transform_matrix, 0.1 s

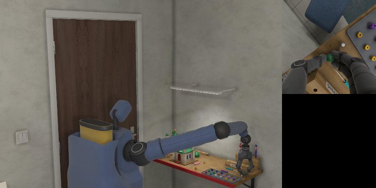R 810 -627 22, -1 0 -100, -73 68 0, 13, tips 0 -18 176, 15 16 177, -15 18 177. Base. Camera -1581 -1869 1049, 71 69 -16, 70 -72 -1
matrix: -0.682 -0.731 -0.007 0.810 -0.731 0.682 -0.005 -0.627 0.008 0.002 -1.000 0.022; gripper: 0.013; thumb: 0.000 -0.018 0.176; index: 0.015 0.016 0.177; middle: -0.015 0.018 0.177
base: 0.000 0.000 0.000

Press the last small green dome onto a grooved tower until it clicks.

matrix: -0.681 -0.732 -0.010 0.809 -0.732 0.681 -0.003 -0.627 0.009 0.005 -1.000 0.028; gripper: 0.000; thumb: 0.000 0.004 0.165; index: 0.015 0.000 0.171; middle: -0.015 0.002 0.171
